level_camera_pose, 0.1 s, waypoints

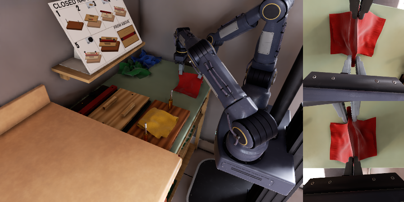R 288 590 1007, -17 98 8, 40 0 92, 3. L 185 590 1052, 6 100 -2, -40 1 -92, 11. Base. Camera 680, 1 61 79, 100 -1 0
R572647502483598508540500592003 L546648513506600498460501408011 B500500500

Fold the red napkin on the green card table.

R573637500482598507537500593001 L546637508506600498464501407006
